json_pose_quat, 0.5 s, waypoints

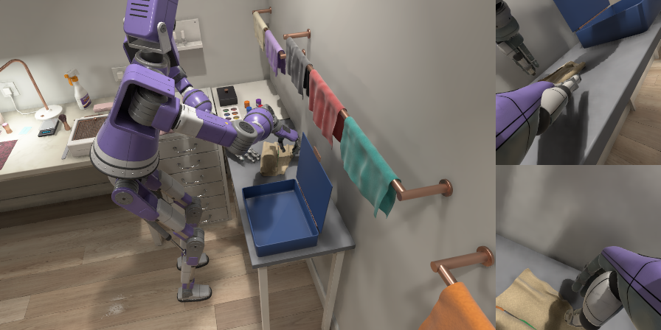R 549 57 774, -1 0 -100, 98 -21 -1, 28, tips 15 26 124, 21 69 126, 4 68 126, -13 69 121. L 323 119 696, 9 -17 -98, -82 55 -17, 28, tips 56 -104 75, 26 -140 101, 4 -153 102, -18 -145 97. Base. Camera 232 -1137 1757, 8 75 -65, 99 -16 -6
{"right": {"position": [0.549, 0.057, 0.774], "rotation": [0.001, -0.777, -0.630, 0.002], "gripper": 0.028, "thumb": [0.015, 0.026, 0.124], "index": [0.021, 0.069, 0.126], "middle": [0.004, 0.068, 0.126], "ring": [-0.013, 0.069, 0.121]}, "left": {"position": [0.323, 0.119, 0.696], "rotation": [0.001, -0.466, 0.879, -0.097], "gripper": 0.028, "thumb": [0.056, -0.104, 0.075], "index": [0.026, -0.140, 0.101], "middle": [0.004, -0.153, 0.102], "ring": [-0.018, -0.145, 0.097]}, "base": [0.000, 0.000, 0.000]}

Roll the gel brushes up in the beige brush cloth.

{"right": {"position": [0.542, 0.065, 0.736], "rotation": [0.001, -0.792, -0.610, 0.001], "thumb": [0.015, 0.025, 0.125], "ring": [-0.013, 0.069, 0.122]}, "left": {"thumb": [0.056, -0.104, 0.074], "index": [0.027, -0.143, 0.097], "ring": [-0.017, -0.145, 0.097]}}
